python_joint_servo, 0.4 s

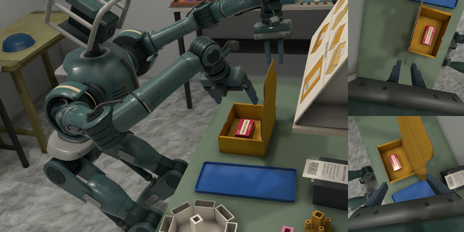R joints 111 36 -84 83 -69 83 -31, 531 -107 951, 21 42 -88, 97 -17 16, 100. L joints 111 19 -85 48 -75 101 -55, 597 145 952, 10 -20 -97, -99 -5 -9, 26. Torso joints 156. Base. Camera 783 -1037 1529, -37 76 -53, 93 35 -14
right.servo_j([1.937, 0.636, -1.463, 1.452, -1.201, 1.446, -0.545])
right.gripper.move(0.100)
left.servo_j([1.940, 0.334, -1.489, 0.830, -1.314, 1.763, -0.962])
left.gripper.move(0.026)
torso.move(0.156)
base.move(0.000, 0.000, 0.000)

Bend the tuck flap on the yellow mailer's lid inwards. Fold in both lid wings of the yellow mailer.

right.servo_j([1.919, 0.400, -1.445, 0.914, -1.190, 1.589, -0.984])
left.servo_j([1.938, 0.302, -1.492, 0.778, -1.320, 1.761, -0.983])
